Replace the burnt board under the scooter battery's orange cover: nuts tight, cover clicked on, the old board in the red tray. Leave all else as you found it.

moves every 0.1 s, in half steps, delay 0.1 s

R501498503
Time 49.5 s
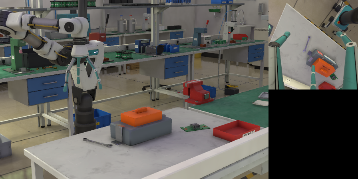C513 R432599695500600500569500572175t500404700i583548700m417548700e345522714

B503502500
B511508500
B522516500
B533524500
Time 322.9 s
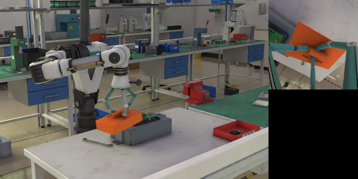C513 R484627656500600500430500428022t500479665i514507667m486507667e398572663

R571500641500510500500
R571502641500510500500
R569502640500508500500
R567502639500508500500
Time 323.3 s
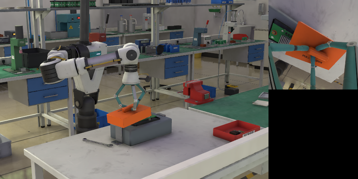C513 R494627675500600500427500432023t500479665i514507667m486507667e408573663

R563500631500508500500
R554500611t500501500i485497492m515498492
R542500586503506499500
R525498554i486498492m514498492
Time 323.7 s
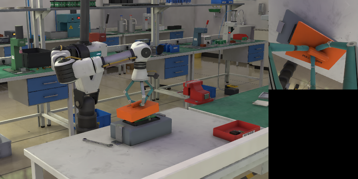C513 R505628697500600499424499435023t500479665i514507667m486507667e425573667

R512498529t500501500
hold
hold
hold
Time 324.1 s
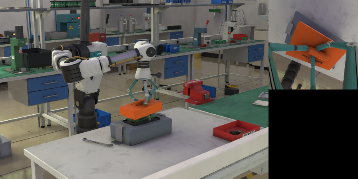C513 R507628702500600500423500436023t500478665i514507667m486507667e428574667

Rt500500501
R501498503497500501500m515499492
R501512506493500507500i485498492e516492505
R503528507490500512500e531482511
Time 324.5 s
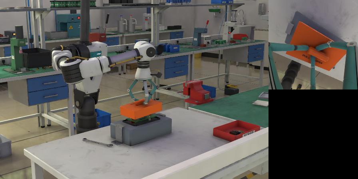C513 R507629702500600500423499436023t500478666i514507667m486507667e428573668

R503540509489500514500e527480510
R503546507e519490507
R502538504
R500534504
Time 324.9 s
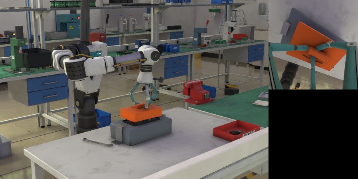C513 R507635703493600495423492436023t500478666i514507667m486507667e432571669

R499526502
R498524503
R499522502
R498522503i485498492m514498492
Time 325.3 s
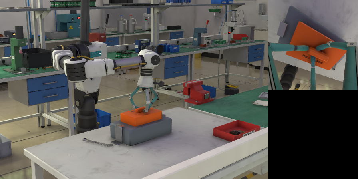C513 R507639703494600495423492436023t500478665i514508667m486508667e432573669

R499522502499500502500t500499501
hold
Rt500504498i489494495m511494495
hold
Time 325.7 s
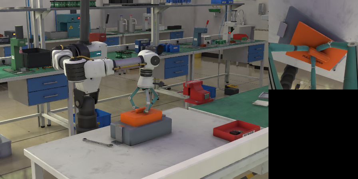C513 R508639703494600495423492437023t500479663i515508665m486508665e432573669

hold
hold
R498502503
R498492503
R498488503
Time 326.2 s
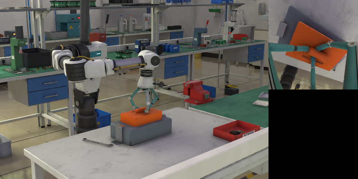C513 R507640703494600495423492437022t500480662i515507665m486507665e432573669

hold
hold
Ri488496494
hold
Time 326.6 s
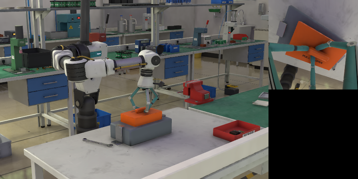C513 R507639703493600495423491437022t500479664i515506667m486506667e432573669

hold
R498496503
R498500503t500503499i491497495m508497495
Rt500501500i497499499m503499499
Rt500499500i500501500m499500500
Rt500499500i501501500m499501500
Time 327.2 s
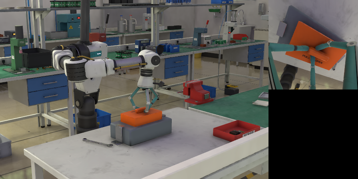C513 R507639703493600495423491436024t500478664i515507667m486506667e432573669

Rt500498500i502501500m498501500
Rt500497500i502501500m497502500
Rt500493507i507504500m493504500
R501500503t500490511i511508500m491506500
Rt500488513i508507500m493505500
